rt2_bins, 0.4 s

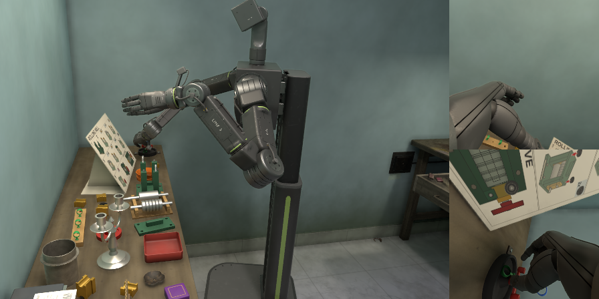R 597 -302 57, -8 -68 -73, 99 -15 3, 17, tips 13 19 105, 13 61 106, 5 36 62, -8 33 55, -18 33 50. L 420 361 443, 63 -71 -31, -75 -67 1, 81, tips 13 10 103, 18 -89 104, 3 -90 105, -11 -90 102, -24 -88 86. Base. Camera 106 1467 689, 4 -94 -33, -100 -5 5

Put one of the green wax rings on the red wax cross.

0 126 114 109 131 129 132 202 128 128 128 128 128 128 128 128 128 128 128 128 128 128 128 128 128 128 128 128 128 0 128 128 128 128 128 128 128 128 128 128 128 128 128 128 128 128 128 128
